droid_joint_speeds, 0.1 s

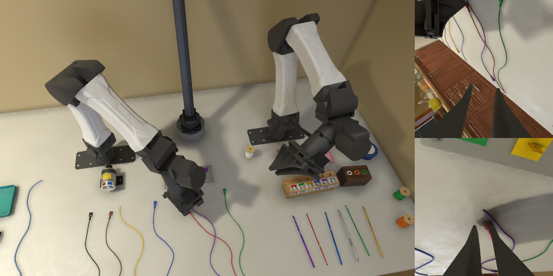R joints 50 3 127 24 100 19, 284 -57 17, 41 22 -89, -48 88 0, 15. L joints -8 -25 128 53 41 -2, 274 201 159, 37 -71 -60, 24 69 -68, 26. Camera 601 -43 840, -55 9 -83, 16 99 1

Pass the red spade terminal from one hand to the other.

[0.05, 0.03, -0.12, 0.10, 0.02, 0.02, 0.80, 0.00, 0.00, 0.00, 0.00, 0.00, 0.00, 0.65]
